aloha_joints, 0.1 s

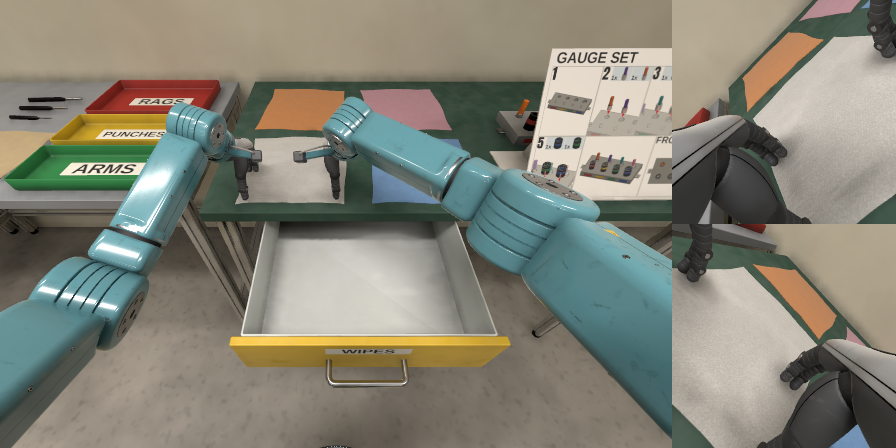R joints 84 -2 -75 46 42 -61 46, 688 6 872, 1 0 -100, 99 11 1, 80, tips 15 -1 125, 21 94 125, 4 94 125. L joints 59 13 -24 69 17 -76 17, 688 204 871, 1 0 -100, -100 1 -1, 81, tips 15 1 125, 21 -95 125, 4 -94 125. Torso joints 258. Base. Head 0 49. Camera 166 0 1310, 66 0 -75, 0 -100 0
[1.038, 0.219, -0.427, 1.210, 0.300, -1.328, 0.305, 0.84, 0.015, 0.001, 0.125, 0.021, -0.095, 0.125, 0.004, -0.094, 0.125, 1.458, -0.036, -1.307, 0.798, 0.729, -1.073, 0.806, 0.83, 0.015, -0.001, 0.125, 0.021, 0.094, 0.125, 0.004, 0.094, 0.125, 0.258, 0.000, 0.000, 0.000, 0.001, 0.851]

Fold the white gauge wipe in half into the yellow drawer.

[1.036, 0.219, -0.427, 1.208, 0.299, -1.324, 0.305, 0.84, 0.016, 0.001, 0.125, 0.022, -0.095, 0.126, 0.004, -0.095, 0.126, 1.472, -0.032, -1.346, 0.796, 0.760, -1.059, 0.820, 0.84, 0.015, -0.001, 0.124, 0.021, 0.094, 0.125, 0.004, 0.094, 0.125, 0.258, 0.000, 0.000, 0.000, 0.001, 0.851]
